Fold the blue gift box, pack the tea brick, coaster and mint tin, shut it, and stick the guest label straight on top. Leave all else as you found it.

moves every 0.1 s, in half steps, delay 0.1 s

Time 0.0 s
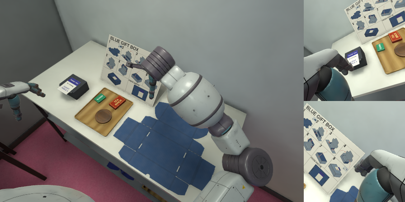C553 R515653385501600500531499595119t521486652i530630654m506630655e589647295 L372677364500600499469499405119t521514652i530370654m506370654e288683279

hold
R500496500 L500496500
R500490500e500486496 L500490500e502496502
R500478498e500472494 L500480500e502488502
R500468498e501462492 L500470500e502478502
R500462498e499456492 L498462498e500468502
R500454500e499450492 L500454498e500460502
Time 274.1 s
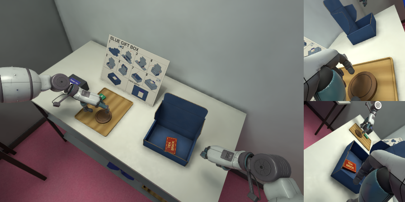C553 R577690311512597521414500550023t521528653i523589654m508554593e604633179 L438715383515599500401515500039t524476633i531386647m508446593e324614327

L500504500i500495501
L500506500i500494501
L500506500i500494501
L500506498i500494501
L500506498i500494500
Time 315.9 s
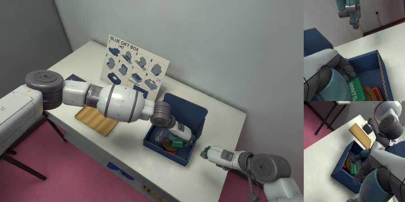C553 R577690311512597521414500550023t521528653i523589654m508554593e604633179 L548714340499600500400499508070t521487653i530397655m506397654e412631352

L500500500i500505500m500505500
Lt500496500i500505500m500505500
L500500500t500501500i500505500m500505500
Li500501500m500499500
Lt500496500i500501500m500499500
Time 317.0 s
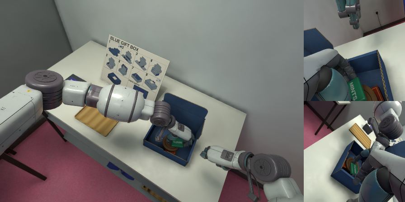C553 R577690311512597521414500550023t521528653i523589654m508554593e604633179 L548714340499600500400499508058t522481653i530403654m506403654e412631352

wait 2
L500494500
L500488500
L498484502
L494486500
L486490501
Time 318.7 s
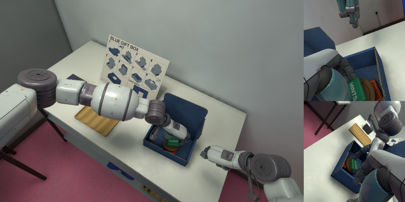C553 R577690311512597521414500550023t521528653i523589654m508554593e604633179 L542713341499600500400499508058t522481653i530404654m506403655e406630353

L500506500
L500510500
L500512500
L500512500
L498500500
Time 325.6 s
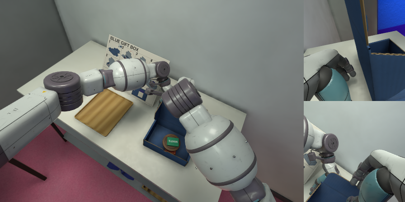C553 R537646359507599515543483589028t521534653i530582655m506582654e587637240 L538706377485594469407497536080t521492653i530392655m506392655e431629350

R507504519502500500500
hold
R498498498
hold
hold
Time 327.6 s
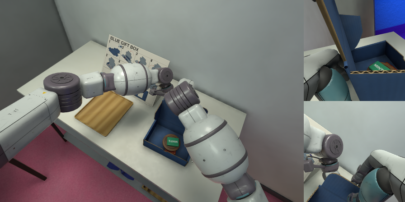C553 R541657366508598516543482588009t521542653i530570655m506572654e585641240 L540708370485594470408498538080t521492653i530392655m506392655e430630350

Rt500503500i500495499m500495500
Rt500504500m500495500
Ri500498500
Rt500504499i500497499m500500499
Rt501512496i500490497m500498498
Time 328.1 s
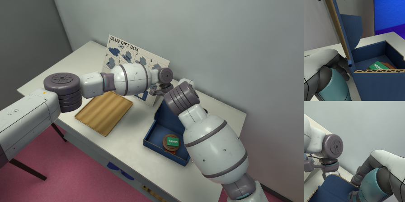C553 R541657366508598516543482588001t521545653i530566655m506566655e585641240 L540708370485594470408498539080t521492653i530392655m506392655e430630349

Rt502520492i499485493m500494496
Rt502521492
Rt502521492i499484493m500493497
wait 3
L500500500
R498496500 L500498500
hold
hold
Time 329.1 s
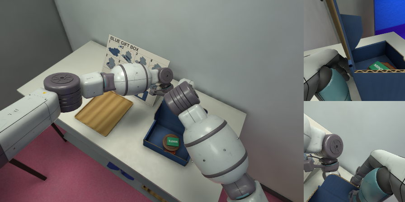C553 R541657366508598516544482588000t522547652i531564654m506565654e585641240 L540708370485594470408498539080t521492653i530392655m506392655e430630350

hold
R488504475515500493500
R477510452529500486500e516530445
R476516446535500482500
R483516457535500482500
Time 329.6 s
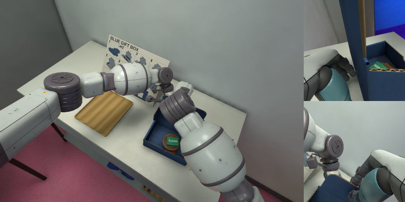C553 R538657361514595528542469585000t522547652i531564654m506565654e587646232 L540708370485594469408498538080t521492653i530392655m506392655e430630350

R490520473535500482500
R493524483535500480500
R497530488535502480500e494542449
R497538488535500482500e490544449
R499544490535500482500e486548449
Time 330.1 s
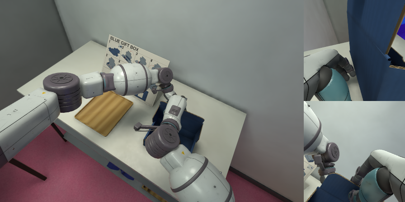C553 R535658356527580554535440571000t522548652i531565655m506566654e586654221 L540708370485594470408498538080t521492653i530392654m506392655e430630350

R501552492535500482500e481552451
R502562496535500480500e477552454 Li501500500
R502564496533502480500e473550458
R502558496535502480500e472544468
R504554498535500482500
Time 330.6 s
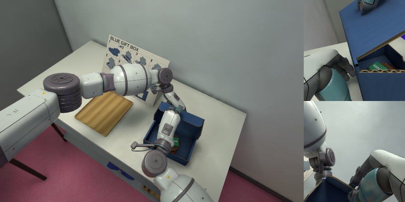C553 R534666354537553576524415548000t522547653i531565655m506566654e581666210 L540708370485594469408498538080t521493653i530392654m506392655e430630350

R504558498531500482500
R504556498527500486500
R497550482517500491500
R487542463e494512475
R479536450496500502500e500508466
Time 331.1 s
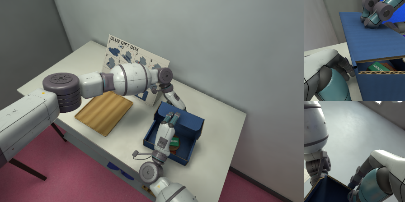C553 R533672352543522588510402520002t522546653i532567655m505569655e575674206 L540708370485594470408498538080t521493653i530392654m506392655e430630350

R478536446e501510462 Lt501499500
R478542446e499512460
R479546450 Li501500501
R481552457
R483556459
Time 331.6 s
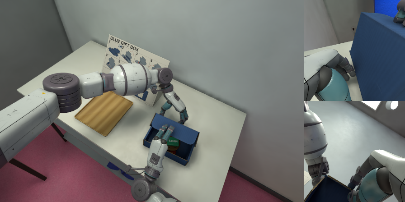C553 R526677337543520588509402518002t522546653i532567655m505569654e574677197 L540708370485594470408498538080t521492653i529392655m506392655e429630350

R485560461 Li502500500
R486558467e492508475
R495542484
R502524500
hold
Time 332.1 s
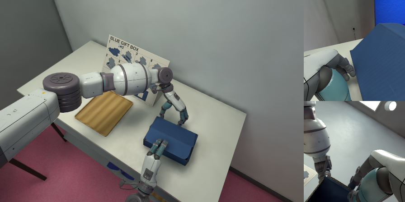C553 R520687326543521588510402519000t522546653i531566655m505567654e572680190 L540708370485594470407498538080t521492653i529391655m506392655e429630350

Lt502500500
R505508508492500501500t501517494i498487495m501494497
R509492515486500505500t500506498i499496498m500498499
R512472523477500510500t500499500i500501500m500501500 Lt503500500i502501500
R516460527473500514500 Li502501499
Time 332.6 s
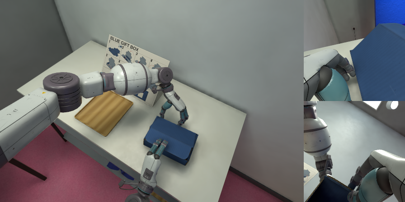C553 R521686327543524587511403522001t522545653i531566655m506567654e572679190 L540708370485594470407498538080t520492653i529391655m506392655e429630350

R514458527473500514500i501501500m500501500e523478516 Lt503501500
R514454527473500512500t500501499i500501500m500501500e522476526
R514452529473500512500t500499499i500503500m500503500e522476530 Li502502500
R514452527471500514500t500495499i500509499m500509500e520474533
R510454523471500514500t499489500i500516500m500511501e519472539
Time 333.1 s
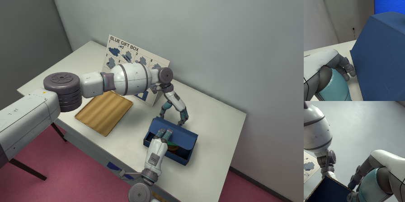C553 R524675334539548579521412543006t522542653i531569655m505570654e578674195 L540708370485594470408498538080t522492653i531392654m506392655e429630350

R505454514469500516500t499488500i499516499m500512500 Lt499500500
R502460506467500518500t499488500i499512500m500511500 Li499500501
R498464500465500518500t500489500i499509500m500511500 Lt498500500
R498466500465500518500t500491500i499508500m500510500e514466551
R500464504463500517500i499506500e514462559 Li499499500
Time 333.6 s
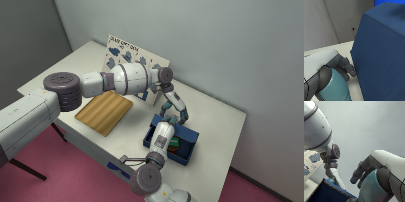C553 R526665336531573562532431565040t521527653i531588654m505586654e582667205 L540708370485594470408498538080t522493653i531393655m506392655e429630350

R505462512463500517500t500498500e511460565
R509464521463500519500t500500501e507460569
R514464531463500519500
R519464541463500519500
R521470546465500518500
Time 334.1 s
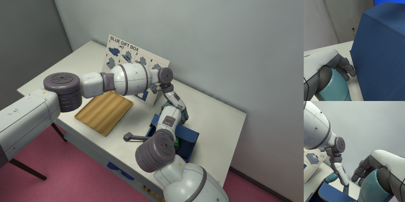C553 R527657339517592534541462583051t521522653i530593654m505593654e584657222 L540708370485594470408498538080t521493653i530392655m506392655e430630350

R514482531477500510500
hold
hold
hold
hold
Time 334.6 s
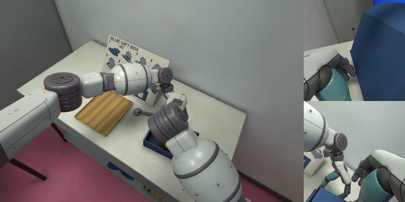C553 R530653345509598518544480588051t521522654i530593654m505593654e583651232 L540708370485594470408498539080t521493653i530392655m506392655e430630350

hold
R500504502
R500504502
hold
R500502500
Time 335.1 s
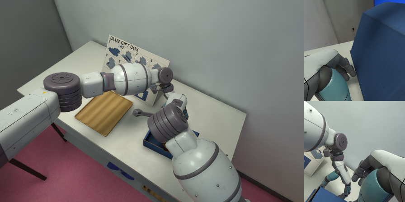C553 R530653345510598519544479588051t521522654i530593654m505593654e583652232 L540708370485594470408498538080t521493653i530392655m506392655e430630350

hold
hold
R505526512485498507500
R509552521473496514500
R509558519475498514500e491502513
R503548508483500509500
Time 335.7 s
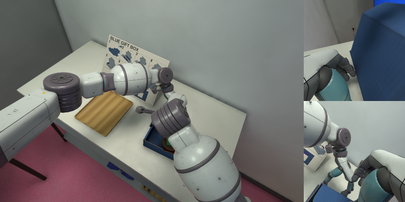C553 R530658347505599509543490590051t521522654i530593654m505593654e582652234 L540708370485594470408498538080t521493653i530392655m506392655e430630350

R500540498492500503500
R496536494494500502500
R498522494
R500508500
Rt501501499
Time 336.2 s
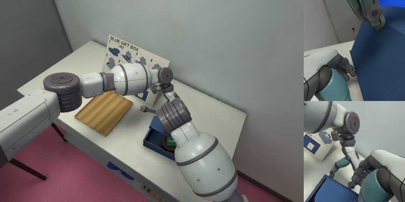C553 R530669346500600500543500590051t521522654i530593654m505593654e581654233 L540708370485594470408498538080t521493653i530392655m506392655e430630350

hold
hold
hold
R500498498
R500496498
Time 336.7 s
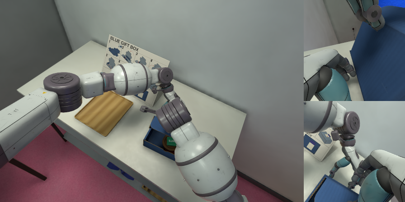C553 R531669347500600500543500590049t522523653i530593654m505593654e581654233 L540708370485594470408498538080t521493653i530392655m506392655e430630350

hold
hold
hold
R496520494506500498500
R495542490512500495500t499499500
R495556486517500493500
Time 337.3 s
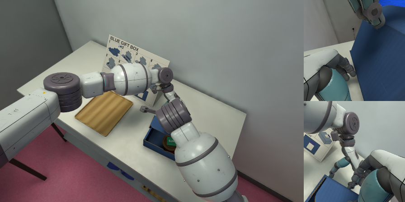C553 R530669346501600502543498590050t522523653i530593654m505593654e581655232 L540708370485594470408498538080t521493653i530392655m506392655e430630350

R497550486521500489500t499500501
R497546488527500488500t500501501
R495546488531500484500e502532438
R497546486533500484500t500504500
R497544486533500484500t500506499
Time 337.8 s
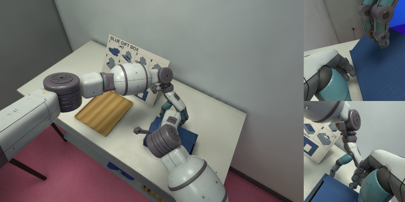C553 R529681344510597521542477588055t521518654i530593654m505593654e580663219 L540708370485594470408498538080t521493653i530392655m506392655e430630350

R495548484533500484500t500508499
R495548484531500484500t500509499
R497536490521500489500t500509499
R502518498t500510499 Li502501500
Rt500509500 Lt502500501
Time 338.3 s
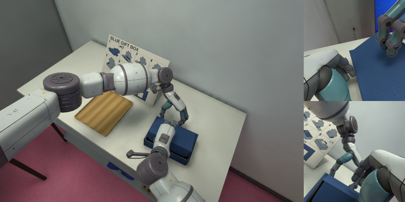C553 R527689340521587544538452579053t521520653i530593654m505593654e577672204 L540708370485594470407498538080t520492653i529391655m506392655e429630350

Rt500509500
Lt503500500
Rt500508500 Li503502500
R504508504500500498500 Lt502497500i501504500m500501500
R502520504494500502500e502496506 Lt501491500i501508500m500503499
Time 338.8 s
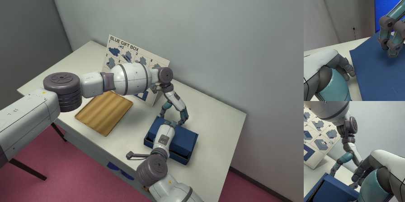C553 R527690340521587545538451579050t521522653i530593654m505593654e577672204 L540708370485594470407498538080t520492653i529391654m506392655e430630350

R502530504490500505500t500508499e501496508
R502532504485502507500t501507499e499498510 Lt501494500i501505500m500501499
R502530504481502509500e499498516 Lt502500500i501503500m500499500
R503516508477500510500e504488530 Lt501502500i502502500
R505506508471500514500 Lt501503500i502501500
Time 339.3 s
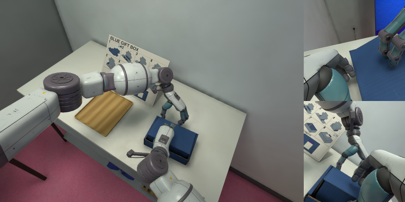C553 R526696339516592535540462583049t521524653i530593654m505593654e577671206 L540708370485594470407498538072t520486653i528393654m506394654e430630350

R507502511467500516500 Lm500499500
R505504510467500516500t501506499 Lt502503500i502500500
R503510510467500516500 Lt502504500m500499500
R502520506467500516500t501507499
R504524506471500514500m501501502
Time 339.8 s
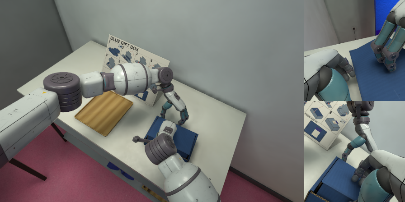C553 R527697340504600508543491590051t521522653i530593654m505592653e578667217 L540708370485594470407498538074t520488653i528393654m506393654e429630350

R502526506477500512500e496490528 Lt501503500
R502522506485500507500t501506500
R502514502t500498501i501500501m500501501
Rt499495501m500502501
Ri501501501 Lm500499500
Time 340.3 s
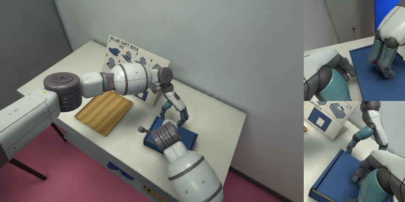C553 R527702340496600493543508590043t522528653i530592654m506592655e577665223 L540708370485594470408498538077t521490653i529392654m506393654e429630350

Rt499496500i500502501
hold
R500500500m500502500 L495496510502498500500t501496500i501506500m500506500
R500474498498498500500i500503500 L481482543506486500500t501488500i501510500m500509500
R504450500500494500500 L463466570512476499500t502479499i500515500m500511500
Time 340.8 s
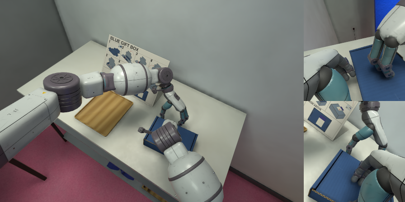C553 R527702340496600493543508590050t521523653i530592655m506594655e577665222 L540708370485594470407497538076t521490653i530393654m506393654e429630350

R510448503504488502500i500500499m500499500 L443458566514470497500t501476497i500516499m500510499e404462525
R514470499504480502500 L429462543514468495500t500503500i500500501m500500501e376464521
R514490497504482502500 L442474520510474495500t499508501i500498501m500500501e395478513
Rm500499499 L473486506t499507502i500499501m500502501e446490504
L498500498500498498500t500496501i500507500m500508500
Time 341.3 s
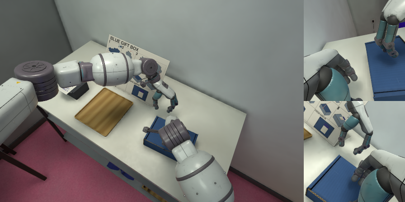C553 R529692340496600495532506595050t521523653i530593654m506594655e582661220 L526699384495598478401498513054t522478653i530405655m506403655e405622355

L504504500t500490500i500511500m500511500
Lt500494500i500506500m500511500
Lt500495500i500506500m500505500
Lt500496500m500504500
Lt500497499i500503499m500502499
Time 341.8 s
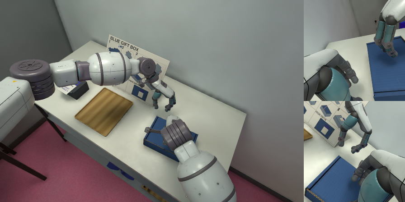C553 R530693340496600495532506595050t521523653i530593654m506593654e582661220 L527699384495597478401498513034t522470654i530416655m506416655e404622355

Lt501488497i500509498m500506498
L498500502t500499500i500501500m500501500
R508500501502494500500 L480492505502490498500t500494499i500504500m500502500
R516498501504484502500 L455480509506480496500t499504501i500496501m500498501
R522496502508478503500 L431470513511472493500
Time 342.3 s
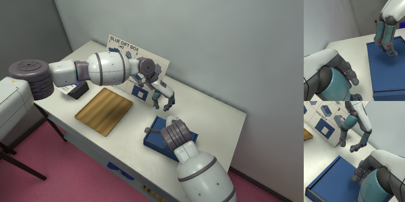C553 R531693340496600496530506595050t521523653i530593654m506593654e582661219 L526699384496598479401498510023t522464653i530421654m506419654e402622356

R522496500510474503500 L421464514513468491500e378464493
R524500500510472503500 L413470512513466491500e375460487
R526498502508472505500 L409474510513468491500e377464479
R528498502508472505500 L401488509513472491500e382472470
R528498502508472505500 L395496509513476493500
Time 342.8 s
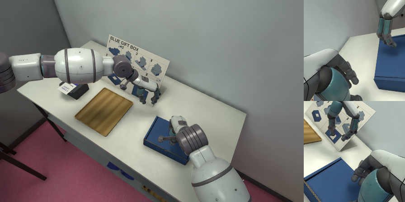C553 R536692341494600501507499600050t521523653i530593654m506593654e588657212 L506691388507599490402506483027t521466653i530418655m506418654e372613353

R524498502510472505500 L389502506513478493500
R524500500510472505500 L387506506511480493500
R526498500510472505500 L387504508511480493500
R528496502510472503500 L389502508512478495500
R526498502508472503500 L389506506512478495500
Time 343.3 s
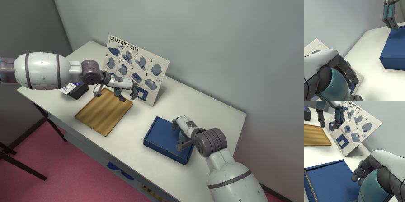C553 R543692341490599507482491598050t521523653i530593654m506593654e593652205 L478691391515599503408516464027t521466653i530418655m506418654e343609342

R526498502508472505500 L389506506512478495500
R526496502508472505500e512482497 L389504506512478495500
R526498502508472505500 L389504506513478493500
R526498502508470503500 L389504506513480493500
R526498502510470503500 L391506506510480495500
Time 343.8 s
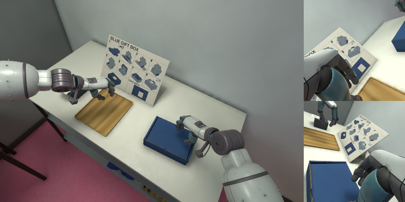C553 R549691342485598511458484589050t521523653i530593654m506593654e596648204 L449691394519597518418526448027t521466653i530418655m506418654e320605325

R524498502508474503500 L397504507510480495500
R522500502508476505500 L405506505510480495500
R522498504508476505500 L407504505510480495500
R522500502506476502500 L409504506510482495500
R522500502506476502500 L407504505512482495500
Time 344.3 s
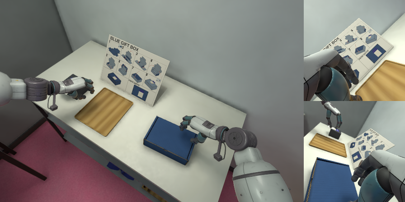C553 R555691342479597514438475575050t521523653i530593654m506593654e595649206 L423692396520593530430535438027t521466653i530418655m506418654e307596312

R522498502508474503500 L401504507512480495500
R524498502508472503500e494498528 L395504507513478493500
R526496502508472503500e494494532 L391504506513478493500
R526496504508472503500e491494535 L391506506513478493500e479476462
R524500504508472503500e489496539 L393506506512478495500
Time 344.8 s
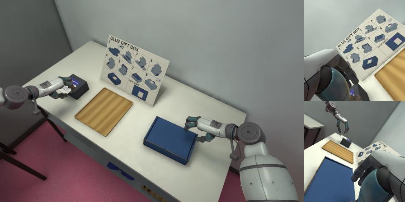C553 R561690343473595515423469556050t521523653i530593654m506593654e593649212 L396693399518588544445546430027t521466653i530418655m506418654e301586302

R522502502506474502500 L401504507510480495500
R514500503504484500500 L440502504506488496500
L480500503
hold
L502500500
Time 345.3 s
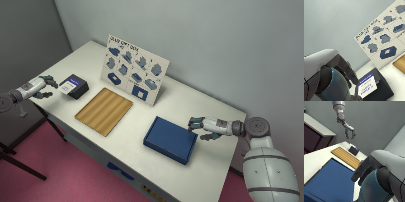C553 R565690343469594515415465540050t521523653i530593654m506593654e591649219 L377694401516584552456553428027t521466653i530418655m506418654e298583297

hold
hold
L500512500508500497500
L500526500521498489500
L500538498529500484500
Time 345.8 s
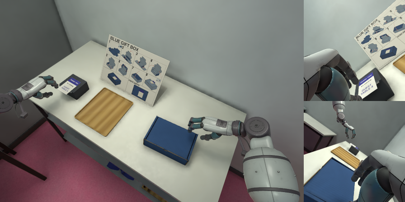C553 R565690343469594515415466540050t521523653i530593654m506593654e591649219 L377694401516583554457555428028t521466653i530418655m506418654e298583297

L502540498531500482500
L502540498531500482500
L502538498531500482500
L504534502527500484500
L509526509521500487500
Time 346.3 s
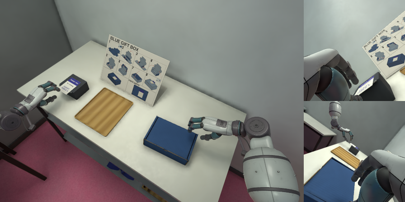C553 R565690343469594515415466541050t521523653i530593654m506593654e591649219 L378703401527563573467577446028t521466653i530418655m506418654e304596307

L513516517513498493500
L514508523506498496500
L516502527
L516500527
L513498521
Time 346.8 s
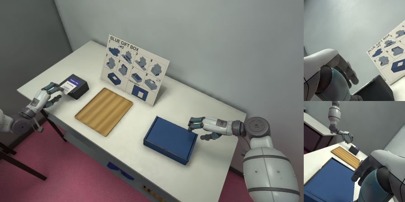C553 R565690343469594515415466541050t521523653i530593654m506593654e591649219 L381706406531553579473585454028t521466653i530418655m506418654e309606313

L505498510
hold
hold
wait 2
R500500500 Lt500497500i500504500m500504500
Lt500495500i500505500m500505500
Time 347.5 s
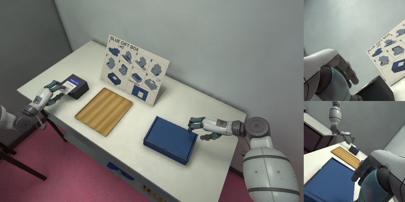C553 R565690343469594515415466541050t521523653i530593654m506593654e591649219 L383706409531553579473585454028t521466653i530418655m506418654e310606314

Li500505500m500505500
Lt500496500i500505500m500505500
Lt500497500i500505500m500505500
Lt500497500i500505500m500505500
Lt500497500i500506500m500505500
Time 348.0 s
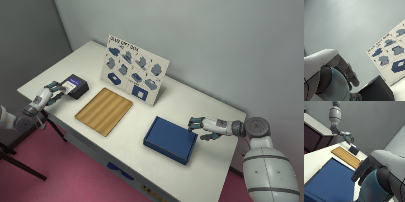C553 R565690343469594515415466541050t521523653i530593654m506593654e591649219 L383706409531553579473585454015t522460653i530425655m506425655e310606314

Lt500497500i500506500m500505500
Lt500496500i500506500m500505500
Li500505500m500505500
Lt500496501m500505500
Lt500496500i500502499m500503500
